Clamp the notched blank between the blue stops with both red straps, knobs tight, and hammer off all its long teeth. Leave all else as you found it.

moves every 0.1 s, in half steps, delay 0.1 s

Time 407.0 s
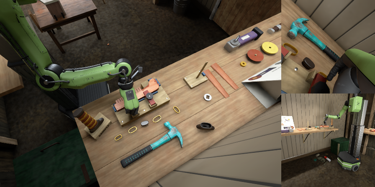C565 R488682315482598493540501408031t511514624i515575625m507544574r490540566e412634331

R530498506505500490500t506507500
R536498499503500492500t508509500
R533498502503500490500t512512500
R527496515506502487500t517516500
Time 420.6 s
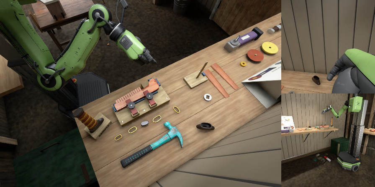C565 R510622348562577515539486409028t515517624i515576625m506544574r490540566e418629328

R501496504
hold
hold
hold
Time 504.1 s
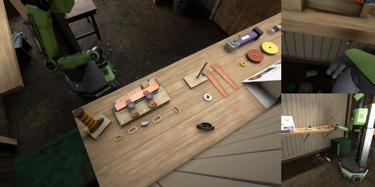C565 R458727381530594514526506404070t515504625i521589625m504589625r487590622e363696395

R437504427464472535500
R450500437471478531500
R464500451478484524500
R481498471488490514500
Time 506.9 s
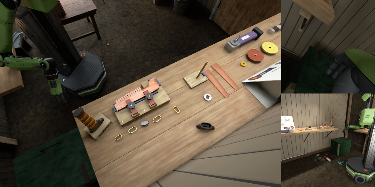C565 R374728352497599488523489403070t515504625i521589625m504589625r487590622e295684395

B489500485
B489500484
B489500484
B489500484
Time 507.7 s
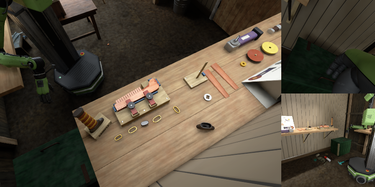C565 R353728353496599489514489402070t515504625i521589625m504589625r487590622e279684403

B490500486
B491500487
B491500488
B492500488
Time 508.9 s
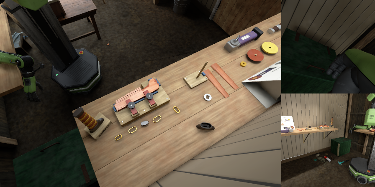C565 R335728356495599489507489401070t515504625i521589625m504589625r487590622e265684411

B499500499
B498500498
B497500496
B496500495
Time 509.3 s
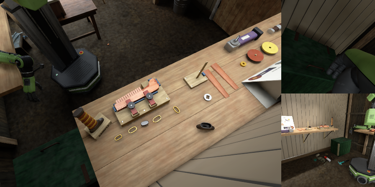C565 R334728356495599489506489401070t515504625i521589625m504589625r487590622e265684411

B495500494
B495500493
B495500492
B495500493
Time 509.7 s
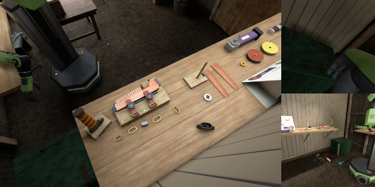C565 R329728357495599489504489401070t515504625i521589625m504589625r487590622e261684414

B495500494
B496500494
B496500494
B497500496
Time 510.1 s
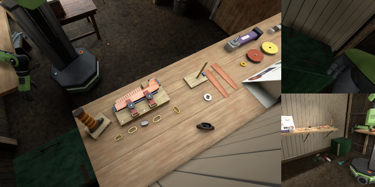C565 R325728358494599489502489401070t515504625i521589625m504589625r487590622e258684416

B498500497
hold
hold
hold
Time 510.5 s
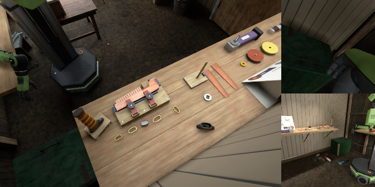C565 R324728358494599489502489401070t515504625i521589625m504589625r487590622e257684416

hold
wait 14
B500500501
B500500507
B500500517
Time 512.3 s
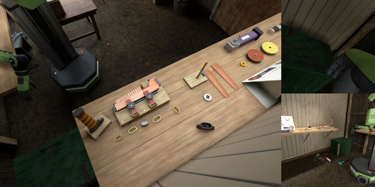C565 R325728358494599489502490401070t515504625i521589625m504589625r487590622e258684416

B500500528
R503498499 B500500537
B500500546
B500500554
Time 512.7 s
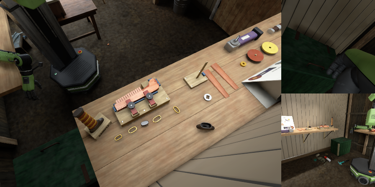C565 R334728359495599489509489401070t515504625i521589625m504589625r487590622e263684413

R502500501 B500500562
B500500568
B500500574
B500500578
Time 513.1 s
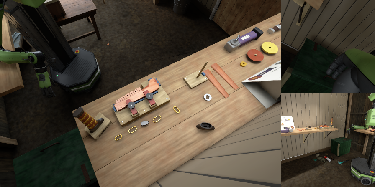C565 R359728365497599488526490404070t515504625i521589625m504589625r487590622e280684406

B500500582
R502500501 B500500584
B500500585
B500500584
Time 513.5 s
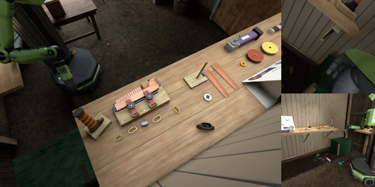C565 R393728382500599488550490414070t515504625i521589625m504589625r487590622e309684400

B500500582
B500500579
B500500575
B500500570
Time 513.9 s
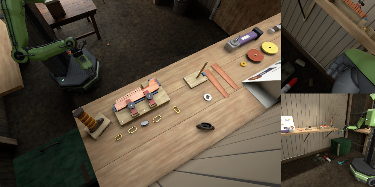C565 R416728402503599488567490426070t515504625i521589625m504589625r487590622e327684401

B500500564
B500500556
B500500548
R497500499 B500500539
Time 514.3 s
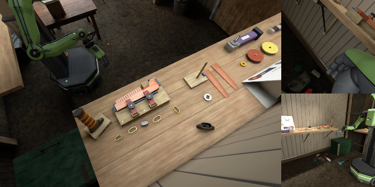C565 R434728425505599489581490442070t515504625i521589625m504589625r487590622e349684407

B500500530
B500500520
B500500510
R499500498
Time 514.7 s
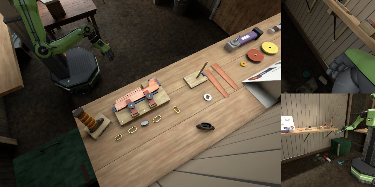C565 R440728434506599489585490448070t515504625i521589625m504589625r487590622e354684409

hold
hold
hold
hold
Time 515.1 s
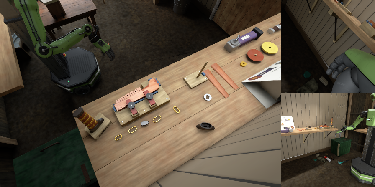C565 R440728435506599489585489449070t515504625i521589625m504589625r487590622e355684409

R500504500
R500510500e500510500
R500518500e500520500
R500524500e500528500
R501530502e500532500
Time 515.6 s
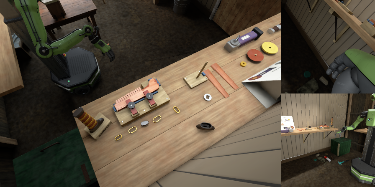C565 R440730435506599489585489449070t515504625i521589625m504589625r487590622e355686409

R501536502e500538500
R501544502e500542500
R500550500e498546501
R498554501e497548503
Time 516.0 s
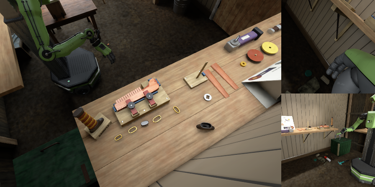C565 R440739435506599490585489449070t515504625i521589625m504589625r487590622e354696409

R499554502e499550502
R501550502e499548502
R501546502e501546502
R500548500e500546500
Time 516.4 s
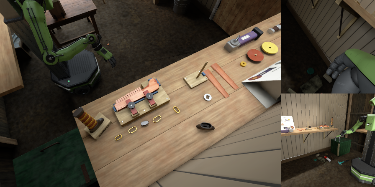C565 R440750435506599490585490449070t515504625i521589625m504589625r487590622e354706410

R500546500e500546500
R500548500e498546501
R499548502e498546501
R499548502e498546501
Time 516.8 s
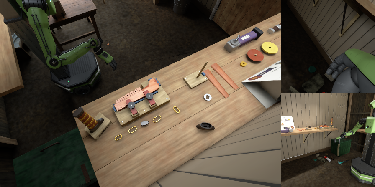C565 R440760435506599490585490449070t515504625i521589625m504589625r487590622e354716409

R500548500e500546500
R500548500e500546500
R501544502e500546500
R499546502e500546500
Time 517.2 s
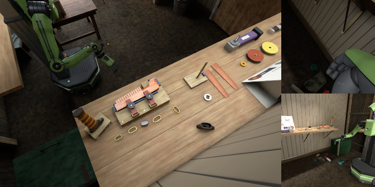C565 R440771435506599490585490449070t515504625i521589625m504589625r487590622e354726409

R500548500e500546500
R500550500e498546501
R501548502e501548502
R501546502e501546502
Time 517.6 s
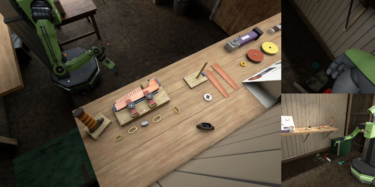C565 R440779435506599490585490449070t515504625i521589625m504589625r487590622e354733409

R500546500e500546500
R500546500e500546500
R499548502e500546500
R499548502e500546500
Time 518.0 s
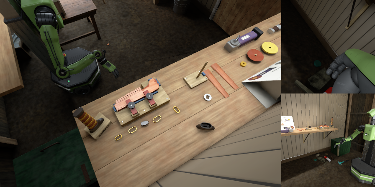C565 R440790435506599490585490449070t515504625i521589625m504589625r487590622e354746409

R500546500e500546500
R500548500e500546500
R500548500e500546500
R501548502e499548502
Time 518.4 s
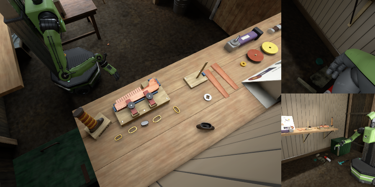C565 R440799435506599490585490449070t515504625i521589625m504589625r487590622e354753409

R501548502e501546502
R500548500e500546500
R500548500e500546500
R500546500e500546500
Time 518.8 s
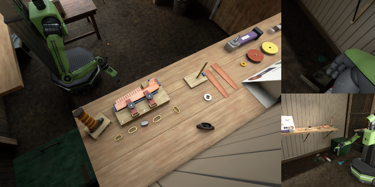C565 R440810435506599490585490449070t515504625i521589625m504589625r487590622e354766409

R499546502e500546500
R499548502e500546500
R500546500e500546500
R500542500e502544499
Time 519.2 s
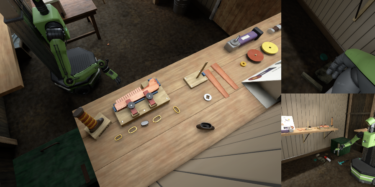C565 R440820435506599490585490449070t515504625i521589625m504589625r487590622e354776409

R500534500e503542497
R501526502e502532499
R500518500e500522500
R500512500e500512500
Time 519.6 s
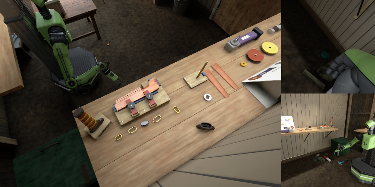C565 R440827435506599489585489449070t515504625i521589625m504589625r487590622e355782409

R499508498
hold
hold
hold
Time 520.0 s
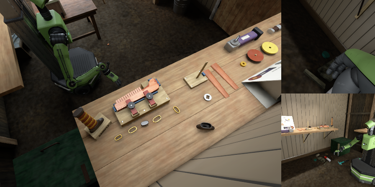C565 R440828435506599489585489449070t515504625i521589625m504589625r487590622e355783409

R500502500
R500512500e500514500
R500528500e500530500
R500542500e500542500
R501552502e499548502
R501558502e497550505
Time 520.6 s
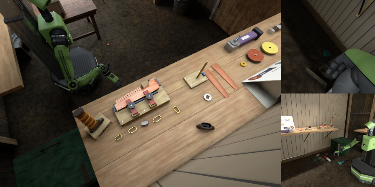C565 R440835435506599490585489449070t515504625i521589625m504589625r487590622e354791409

R501554502e499550502
R500548500e500546500
R500546500e500546500
R500546500e500546500
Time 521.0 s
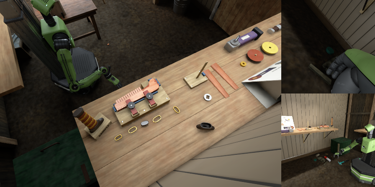C565 R440846435506599490585490449070t515504625i521589625m504589625r487590622e354801409

R499546502e500546500
R499542502e500544500
R500534500e503542497
R500518500e503526497
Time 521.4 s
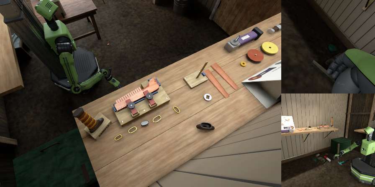C565 R440854435506599490585490449070t515504625i521589625m504589625r487590622e354809409

hold
hold
hold
hold
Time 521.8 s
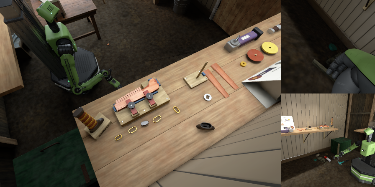C565 R440856435506599489585489449070t515504625i521589625m504589625r487590622e355812409

R484520488503508503500t500503500i500495500m500495500r500496500
R464542475504516505500
R443560460505524509500r500496500
R430568451505530509500t500503500
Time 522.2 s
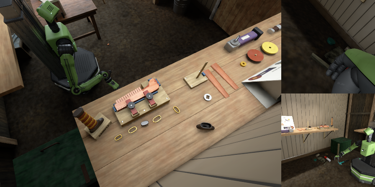C565 R435862431503600491581493442063t515507625i521585625m504585625r487586622e352811408

R420570446505534509500t500503500i500497500m500499500
R415566443503536510500t501514499i500491499m500495499
R412560440500534508500t500501500i500498500m500499500
R410556440498534509500i500503500m500502500
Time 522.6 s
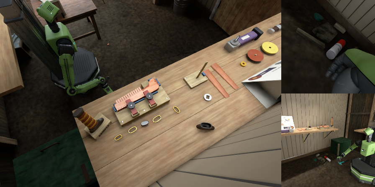C565 R415878419494600494563499422050t516515625i521579625m504581625r487585622e341808404

R410548438496534507500
R411542442495532505500i500503500
R424532451495526504500
R442522462495518504500
